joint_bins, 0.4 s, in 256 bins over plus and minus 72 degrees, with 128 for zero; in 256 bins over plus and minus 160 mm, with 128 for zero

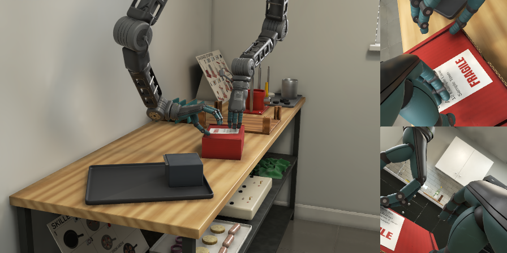R joints -2 39 -106 75 -112 -79 140, 75 -117 118, 57 43 -70, 56 42 72, 50, tips 15 14 124, 21 79 125, 4 79 125, -13 79 122. L joints -24 26 -63 106 -12 -57 23, 35 17 105, -31 22 -92, -61 70 37, 22, tips 15 -29 124, 21 -66 125, 4 -67 125, -13 -68 122. Torso joints 746. Base. Camera 1414 -1335 589, -75 62 -25, 63 77 1

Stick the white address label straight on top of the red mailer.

128 125 128 123 128 127 130 132 128 128 128 128 128 128 128 128 128 128 128 128 129 126 128 125 129 129 128 68 128 128 128 128 128 128 128 127 128 128 128 128 128 128 128 128
